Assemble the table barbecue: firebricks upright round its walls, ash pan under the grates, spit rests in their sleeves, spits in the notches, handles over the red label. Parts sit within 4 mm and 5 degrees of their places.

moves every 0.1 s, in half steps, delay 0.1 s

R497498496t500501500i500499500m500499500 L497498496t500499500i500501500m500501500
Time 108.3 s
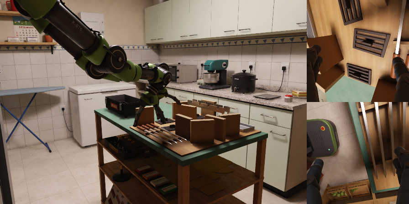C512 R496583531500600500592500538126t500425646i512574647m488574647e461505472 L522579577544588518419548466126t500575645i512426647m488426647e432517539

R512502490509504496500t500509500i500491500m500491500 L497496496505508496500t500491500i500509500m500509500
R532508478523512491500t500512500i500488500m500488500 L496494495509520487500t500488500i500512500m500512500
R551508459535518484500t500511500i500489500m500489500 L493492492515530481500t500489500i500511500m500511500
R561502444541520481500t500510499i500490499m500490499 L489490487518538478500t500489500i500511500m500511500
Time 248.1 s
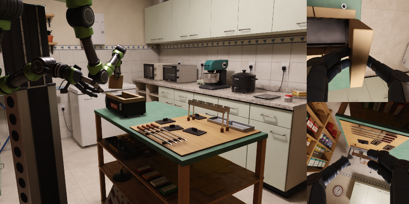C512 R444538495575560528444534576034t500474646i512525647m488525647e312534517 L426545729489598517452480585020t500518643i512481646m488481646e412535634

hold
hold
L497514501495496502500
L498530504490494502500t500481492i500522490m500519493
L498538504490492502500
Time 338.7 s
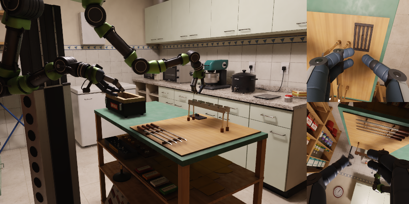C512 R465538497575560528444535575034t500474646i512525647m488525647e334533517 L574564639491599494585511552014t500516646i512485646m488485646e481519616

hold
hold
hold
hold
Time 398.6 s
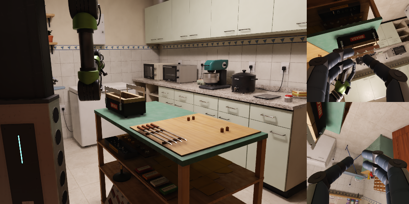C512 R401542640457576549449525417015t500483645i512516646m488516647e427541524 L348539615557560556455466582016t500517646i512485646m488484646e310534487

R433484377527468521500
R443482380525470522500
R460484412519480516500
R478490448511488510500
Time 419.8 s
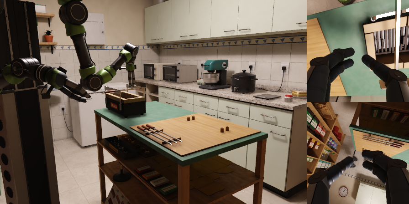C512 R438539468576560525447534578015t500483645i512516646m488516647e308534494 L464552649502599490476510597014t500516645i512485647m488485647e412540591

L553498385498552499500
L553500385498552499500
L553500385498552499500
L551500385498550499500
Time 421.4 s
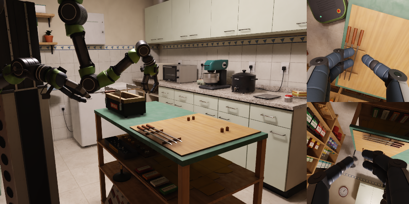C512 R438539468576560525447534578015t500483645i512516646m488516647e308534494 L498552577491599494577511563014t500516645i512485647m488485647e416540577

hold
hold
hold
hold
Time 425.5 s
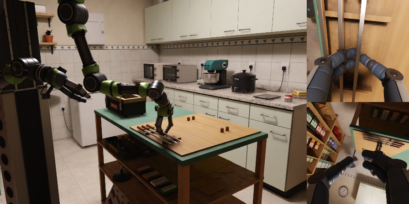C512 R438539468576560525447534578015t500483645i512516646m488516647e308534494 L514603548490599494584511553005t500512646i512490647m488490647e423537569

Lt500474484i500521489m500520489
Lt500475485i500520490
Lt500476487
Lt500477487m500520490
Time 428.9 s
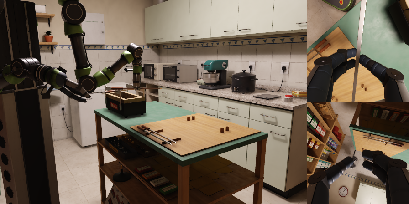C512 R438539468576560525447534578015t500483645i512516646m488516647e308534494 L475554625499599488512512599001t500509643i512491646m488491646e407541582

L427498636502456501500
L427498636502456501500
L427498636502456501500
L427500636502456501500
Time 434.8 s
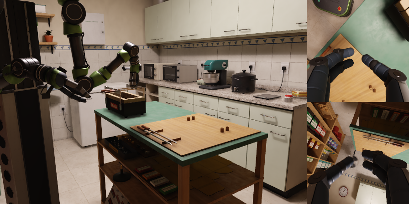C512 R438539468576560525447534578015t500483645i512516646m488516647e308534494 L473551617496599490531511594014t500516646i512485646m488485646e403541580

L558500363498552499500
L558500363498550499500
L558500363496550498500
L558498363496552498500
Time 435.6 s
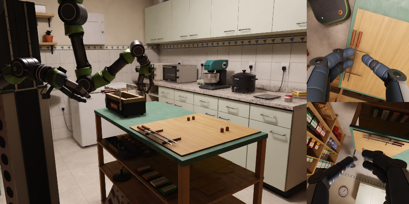C512 R438539468576560525447534578015t500483645i512516646m488516647e308534494 L491551574491599494577511563014t500516646i512485646m488485646e409541577

L522498444
L509498478
hold
hold
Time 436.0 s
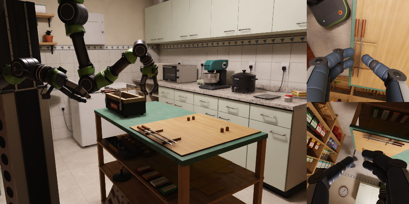C512 R439539468576560525447534578015t500483645i512516646m488516647e308534494 L495551565490599495584512553014t500516646i512485646m488485646e414540574

hold
hold
hold
L499500502
hold
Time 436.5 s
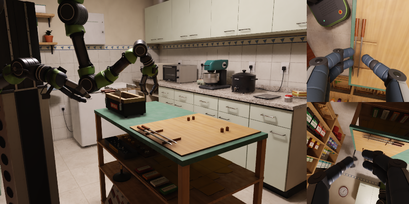C512 R438539468576560525447534578015t500483645i512516646m488516647e308534494 L495551565490599494584512553014t500516646i512485646m488485646e415540574

hold
hold
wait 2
L507532486
L517566468
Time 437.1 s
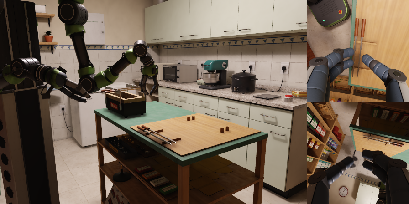C512 R438539468576560525447534578015t500483645i512516646m488516647e308534494 L495552565490599494584512553014t500516646i512485646m488485646e415540574

L523596456
L529606449499500497500
L529610449
L529610448
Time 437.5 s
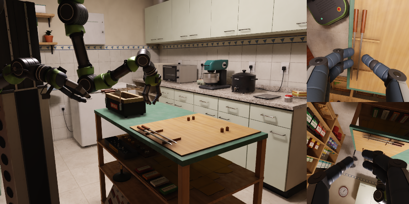C512 R438539468576560525447534578015t500483645i512516646m488516647e308534494 L499566558490599494584512553014t500516646i512485646m488485646e413540574

L529610449
L529610449
L529610449
L526606450
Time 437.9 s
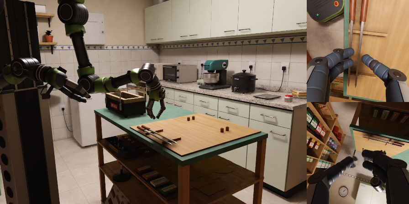C512 R438539468576560525447534578015t500483645i512516646m488516647e308534494 L504583550490599494584512553014t500516646i512485646m488485646e414540573

L519592463
L511576474
L506558489
L500546496
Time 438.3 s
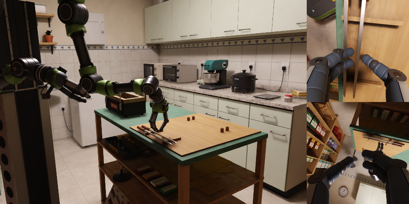C512 R439539468576560525447534578015t500483645i512516646m488516647e308534494 L508598544490599494584511553014t500516646i512485646m488485646e418539570

L498528499
hold
L497504501
L497502501
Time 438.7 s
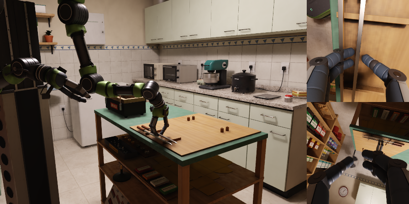C512 R438539468576560525447534578015t500483645i512516646m488516647e308534494 L508602544491599494584511553013t500516646i512485646m488485646e418539570

Lm500499501
hold
Lt500495500i500503501m500503501
Li500504500m500505500
Lt500494500i500505500m500505500
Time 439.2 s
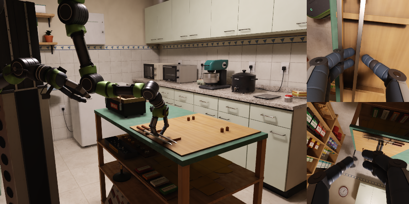C512 R438539468576560525447534578015t500483645i512516646m488516647e308534494 L508603544491599494584511553012t500515646i512486646m488486647e418539570

Lt500494500i500505500m500506500
Lt500499500i500505500m500501500
Lt500494497i500504498m500505498
Lt500484491i500512494m500513493
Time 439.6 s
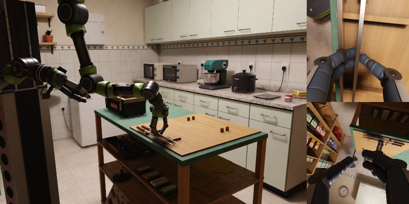C512 R438539468576560525447534578015t500483645i512516646m488516647e308534494 L508603544491599494584511553004t500511646i512490647m488489648e418539570

Lt500474485i500519490m500520490
Lt500473484i500520489m500521489
Li500521489m500521489
Lt500475485
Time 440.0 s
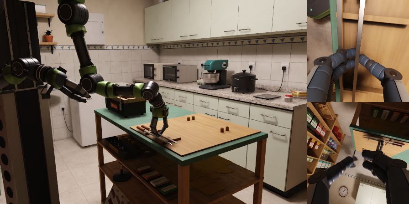C512 R439539468576560525447534578015t500483645i512516646m488516647e308534494 L508603544491599494584511553001t500508645i512491646m488491646e418539570

Lm500522489
L499494502
L500480500
L500460500
L498424499
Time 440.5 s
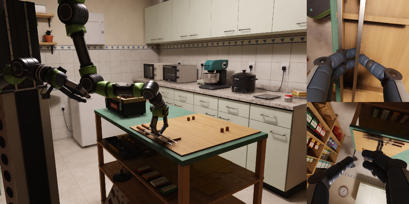C512 R438539468576560525447534578015t500483645i512516646m488516647e308534494 L508602544491599494584511553001t500508644i512491646m488491646e418539570

L497392501
L497368501
L497360501
L497356501
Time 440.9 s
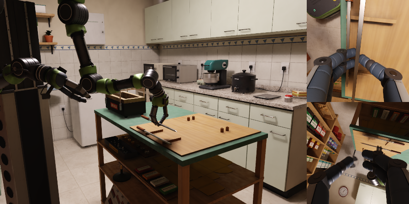C512 R438539468576560525447534578015t500483645i512516646m488516647e308534494 L508586544491599494584511553001t500508644i512491646m488491646e418539570

L497356501
L495358506500498500500
L488366519500496500500
L472400553500484500500
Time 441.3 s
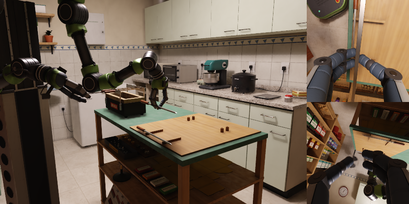C512 R439539468576560525447534578015t500483645i512516646m488516647e308534494 L508564544492599494584510554001t500508644i512491646m488491646e422538568

L455438591501474503500
L441472622501464503500
L433490637501462503500
L431496640500460500500
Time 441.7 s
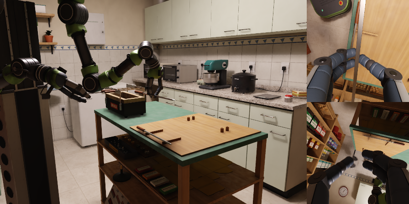C512 R438539468576560525447534578015t500483645i512516646m488516647e308534494 L502554558492599493576511564001t500508644i512491646m488491646e421538571

L431498640500460500500
L431498640500458500500
L430500639502458501500
L430500639502458501500
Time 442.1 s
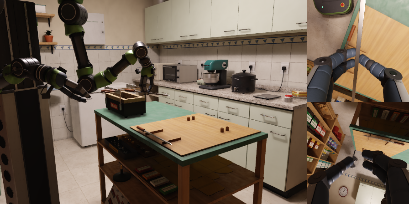C512 R438539468576560525447534578015t500483645i512516646m488516647e308534494 L491553580494599490560511579001t500508644i512491646m488491646e412540577

L429500641502460501500
L429500641502460501500
L431498642502460501500
L429500641502458501500
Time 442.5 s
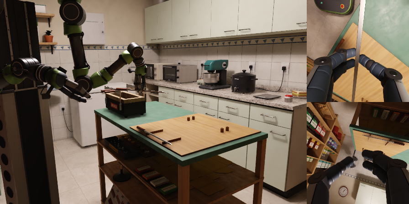C512 R438539468576560525447534578015t500483645i512516646m488516647e308534494 L481554602496599489541512590001t500508644i512491646m488491646e404541579

L431498642502458501500t500476486i500521489m500522488
L431500642502458501500
L431500642502460501500
L431500642502460501500
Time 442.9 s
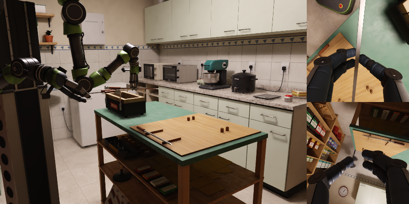C512 R438539468576560525447534578015t500483645i512516646m488516647e308534494 L471553623498599488520512597001t500508644i512491646m488491646e402541580

L431500642502460501500
L431498642502458501500
L431498642502458501500
L431498642502458501500
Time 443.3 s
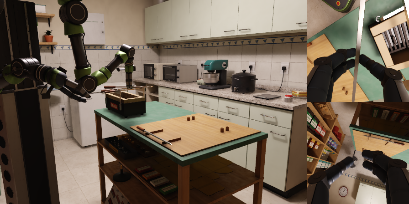C512 R438539468576560525447534578015t500483645i512516646m488516647e308534494 L460554645501599488498512599001t500508644i512491646m488491646e405541584

L431498642502460501500
L431500642502460501500
L429498641502460501500
L429498641502458501500
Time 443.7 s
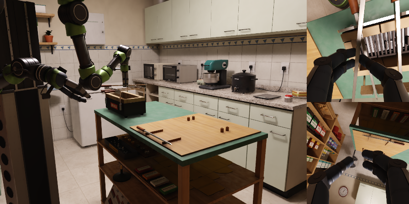C512 R438539468576560525447534578015t500483645i512516646m488516647e308534494 L450554667503599488477513596001t500508644i512491646m488491646e410539594

L429498641502458501500
L431498642503458499500
L434498635504460500500
L450498600
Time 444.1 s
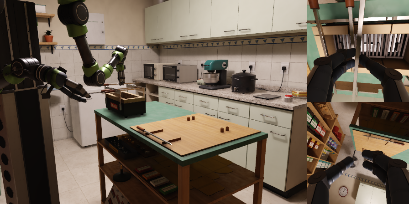C512 R438539468576560525447534577015t500483645i512516646m488516647e308534494 L440554689506599489456513589001t500508644i512491646m488491646e412535608

L469498556502484501500
hold
L495496504
hold
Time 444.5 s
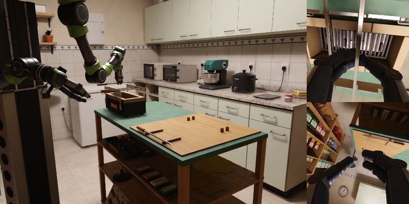C512 R438538468576560525447534577015t500483645i512516646m488516647e308534494 L435554699507599490447512584001t500508644i512491646m488491646e413532617

L500498500502500501500
hold
hold
L500516500t500477487i500522488
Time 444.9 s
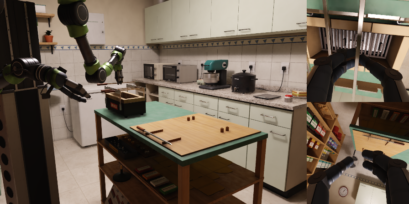C512 R438539468576560525447534578015t500483645i512516646m488516647e308534494 L435554700506599491447511584001t500508644i512491646m488491646e413532617

L500532500501500498500
L500538500
L498536499
L498528499
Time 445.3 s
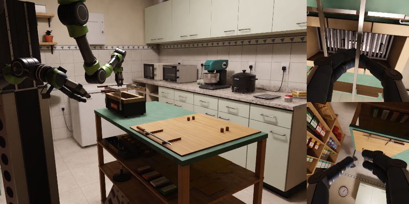C512 R438538468576560525447534578015t500483645i512516646m488516647e308534494 L435558700507599491447511584001t500508645i512491646m488491646e412532616

L498524499
L498516499
hold
hold
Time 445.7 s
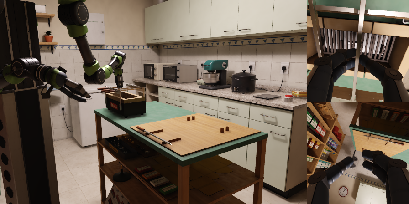C512 R438538468576560525447534578015t500483645i512516646m488516647e308534494 L435562700507599491447511584001t500508645i512491646m488491646e412533614

hold
L499498497
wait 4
L497496496
hold
hold
L499498497
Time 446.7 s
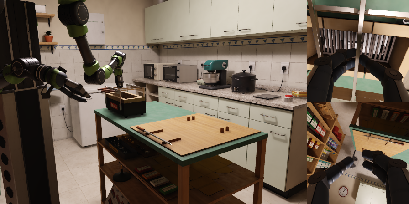C512 R438538468576560525447534578015t500483645i512516646m488516647e308534494 L435562700507599491447511584001t500508645i512491646m488491646e412533614

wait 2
Lt500488495i500512495m500512495
Lt500501500i500501500m500501500
Lt500501500i500499500m500499500
Lt500502500i500497500m500497500
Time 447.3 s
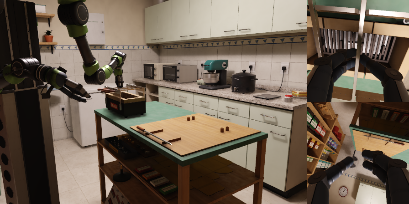C512 R438538468576560525447534578015t500483645i512516646m488516647e308534494 L435562700507599491447511584003t500511645i512490646m488490647e412533614

Lt500502499i500496499m500496499
Lt500502499
Li500498500m500498500
Lt500502500
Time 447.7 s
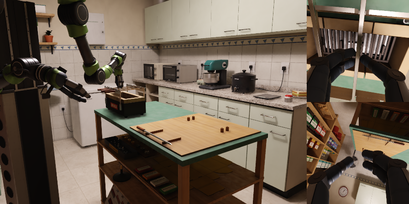C512 R438538468576560525447534578015t500483645i512516646m488516647e308534494 L435562700507599491447511584010t500513644i512486646m488486646e412533614

Lt500502501i500499501m500499501
Lt500502501
L501478494500502500500
L505440482500506500500t500501500
L517422455500514500500t500501500
L530436416500526500500
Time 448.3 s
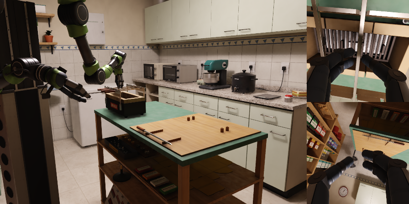C512 R438538468576560525447534578015t500483645i512516646m488516647e308534494 L436560699507599491448511585013t500515645i512485647m488485647e412533614

L543464383500536500500
L551484362499544502500
L555492355497546501500
L556496353497548501500
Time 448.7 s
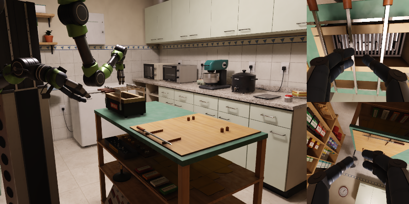C512 R438538468576560525447534578015t500483645i512516646m488516647e308534494 L441552684505599491462510592014t500516645i512485647m488485647e412536606

L555500355498548499500
L555500355498548499500
L555500355498548499500
L555500355498546499500
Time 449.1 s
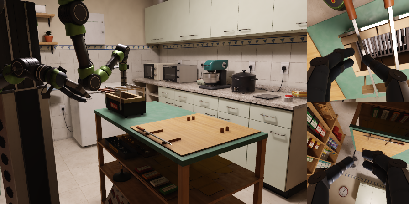C512 R438539468576560525447534578015t500483645i512516646m488516647e308534494 L450552662501599490487510599014t500516645i512485647m488485647e408540592

L556500353498546499500
L556500353498546499500
L556498353498548499500
L555498355498548499500
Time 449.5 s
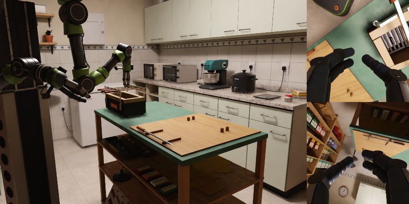C512 R438539468576560525447534578015t500483645i512516646m488516647e308534494 L459552639499599490512510599014t500516645i512485647m488485647e402541581

L555500355498548499500
L555500355498548499500
L555500355498546499500
L558500354497546501500
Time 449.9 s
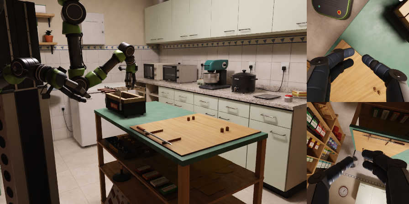C512 R438539468576560525447534578015t500483645i512516646m488516647e308534494 L467551616496599491537510592014t500516645i512485647m488485647e397541578

L558500354497546501500
L558500354496548500500
L558500354496548498500
L556500353496548498500
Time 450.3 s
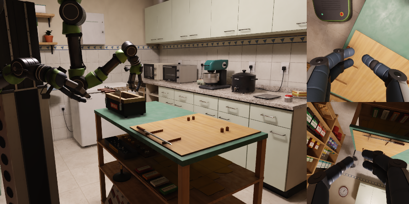C512 R438539468576560525447534578015t500483645i512516646m488516647e308534494 L476551594493599492559511580014t500516645i512485647m488485647e398541578

L556500353498546499500
L556500353498546499500
L549500376498540499500
L532500417
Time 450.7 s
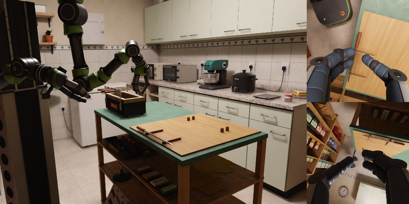C512 R438539468576560525447534578015t500483645i512516646m488516647e308534494 L485552571491599494577511563014t500516645i512485647m488485647e405541577

hold
L505498487
hold
hold
